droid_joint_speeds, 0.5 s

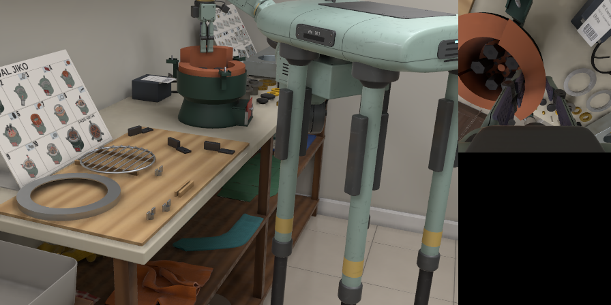R joints 34 116 -79 52 104 -114 -51, 824 -54 235, 1 -1 -100, 96 -27 1, 38. Torso joints 602. Base. Camera -934 1023 606, 78 -53 -35, -55 -83 3

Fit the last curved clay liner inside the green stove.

[0.11, -0.10, -0.01, 0.23, 0.02, 0.11, 0.10, 0.78, 0.001, 0.000, 0.000, 0.000]
